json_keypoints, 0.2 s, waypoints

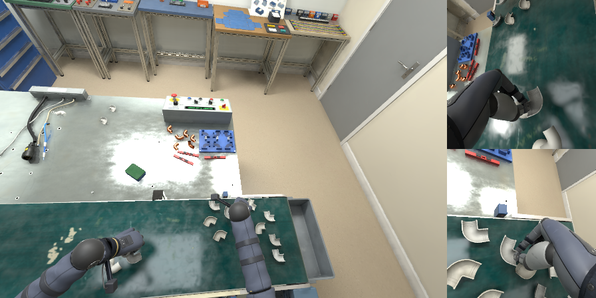R 705 -365 174, -20 12 -97, 81 -54 -23, 0, tips 15 38 125, 17 51 126, 6 43 69, -10 41 61, -21 40 55. L 571 26 187, -11 20 -97, -55 80 23, 0, tips 15 -38 125, 17 -50 125, 7 -44 68, -10 -41 61, -21 -40 55. Base. Camera 492 -205 1011, 55 -13 -83, -4 -99 13
{"right": {"points": [729.2, -379.4, 291.1, 697.0, -360.1, 176.7, 713.2, -370.8, 172.1], "thumb": [14.8, 38.2, 124.6], "index": [16.6, 51.1, 125.5], "middle": [6.1, 43.4, 68.7], "ring": [-10.2, 40.7, 61.1], "little": [-21.5, 40.4, 55.2]}, "left": {"points": [584.4, 1.7, 303.6, 565.2, 33.7, 189.1, 576.3, 17.7, 184.5], "thumb": [15.1, -37.7, 124.8], "index": [16.9, -50.1, 125.1], "middle": [6.6, -43.8, 68.2], "ring": [-10.3, -41.2, 61.2], "little": [-21.4, -40.4, 55.4]}, "base": [0.0, 0.0, 0.000]}

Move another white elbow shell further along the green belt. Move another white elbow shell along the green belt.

{"right": {"points": [728.5, -377.1, 291.1, 696.7, -359.1, 176.4, 713.0, -369.9, 171.9], "thumb": [16.0, 43.0, 122.6], "index": [17.7, 46.2, 123.9], "middle": [6.0, 43.4, 68.5], "ring": [-10.4, 41.0, 60.9], "little": [-21.1, 40.3, 55.1]}, "left": {"points": [584.9, -32.0, 293.6, 569.2, 1.1, 178.8, 579.0, -15.8, 174.4], "thumb": [16.0, -44.1, 122.9], "index": [17.0, -49.7, 124.3], "middle": [6.6, -43.7, 68.9], "ring": [-10.4, -41.5, 61.1], "little": [-20.9, -40.0, 55.6]}}
